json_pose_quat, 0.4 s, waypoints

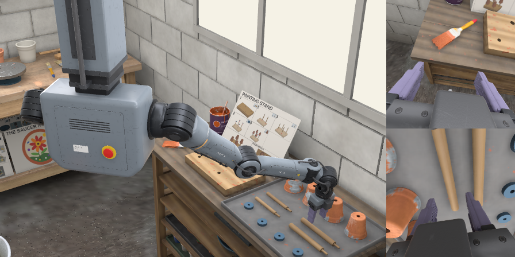R 382 -717 933, 10 10 -99, -72 69 0, 54. L 758 164 1020, 55 -53 -64, -69 -72 0, 94. Base. Camera -1425 -666 2300, 85 22 -48, 24 -97 -1
{"right": {"position": [0.382, -0.717, 0.933], "rotation": [0.066, -0.390, 0.918, 0.027], "gripper": 0.054}, "left": {"position": [0.758, 0.164, 1.020], "rotation": [0.156, 0.841, -0.338, 0.393], "gripper": 0.094}, "base": [0.000, 0.000, 0.000]}

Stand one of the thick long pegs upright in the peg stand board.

{"right": {"position": [0.354, -0.738, 0.904], "rotation": [0.065, -0.391, 0.918, 0.027]}, "left": {"position": [0.757, 0.163, 1.020]}, "base": [0.001, -0.001, 0.002]}
